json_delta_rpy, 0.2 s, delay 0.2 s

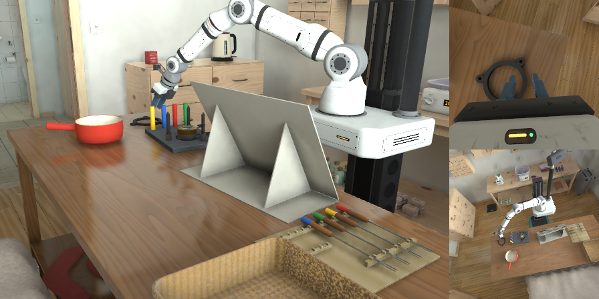R 388 -726 59, 21 -50 -84, -92 -39 -1, 34. Base. Camera 1126 914 449, -53 -79 -31, -83 55 1

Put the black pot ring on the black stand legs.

{"arm": {"position": {"x": 0.6, "y": -1.5, "z": -16.1}}}
